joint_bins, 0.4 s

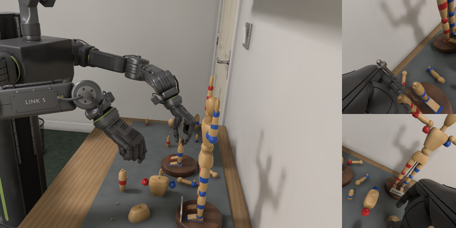R joints 90 59 -84 94 75 -60 42, 608 -275 150, 0 18 -98, 100 0 0, 16, tips 12 19 105, 12 59 105, 6 37 62, -9 34 55, -18 33 50. L joints 83 7 -79 61 54 -67 60, 672 -37 105, -2 -16 -99, -100 0 2, 7, tips 13 -24 105, 13 -50 105, 5 -38 52, -9 -36 47, -18 -35 43. Torso joints 586. Base. Camera 892 -852 538, -29 88 -38, 94 33 6

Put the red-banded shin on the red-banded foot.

128 128 128 128 128 128 128 51 128 128 128 128 128 128 128 128 128 128 128 128 128 128 128 126 128 127 129 126 129 129 0 128 128 128 128 128 128 128 128 128 128 128 128 128 128 128 128 128 128 128
